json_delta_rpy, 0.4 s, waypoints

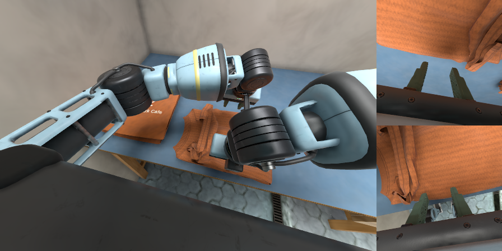R 368 -55 891, 25 0 -97, 0 -100 -1, 45. L 593 -64 892, 38 0 -92, 0 100 0, 45. Base. Head 14 54. Camera 200 20 1252, 56 14 -81, 25 -97 0

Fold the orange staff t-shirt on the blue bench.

{"right": {"position": {"x": 0.1, "y": -1.2, "z": -0.1}, "rotation": {"roll": 0.1, "pitch": 0.0, "yaw": 0.0}}, "left": {"position": {"x": 0.0, "y": -1.3, "z": -0.1}, "rotation": {"roll": 0.1, "pitch": 0.0, "yaw": 0.0}}, "base": {"forward": -1.4, "left": -36.5, "turn_left": 0.0}, "head": {"pan": 0.0, "tilt": -0.1}}
